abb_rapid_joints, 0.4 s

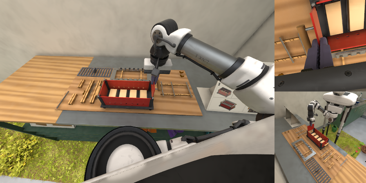R joints 102 108 -67 126 -62 96 48, 529 -192 193, 1 0 -100, 32 95 0, 3. Torso joints 613. Base. Head -16 53. Camera 242 -21 536, 58 -17 -80, -28 -96 0
MoveAbsJ [102.0,108.0,-67.1,125.8,-62.3,96.5,47.6], vmax, fine, tool0;
g_MoveTo 2.7;
Set_torso [612.6];
Set_base [0.0,0.0,0.0];
Set_head [-16.1,52.8];

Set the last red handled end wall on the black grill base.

MoveAbsJ [101.9,106.6,-70.1,127.6,-64.9,94.7,48.1], vmax, fine, tool0;
g_MoveTo 0.0;
Set_head [-15.9,52.7];
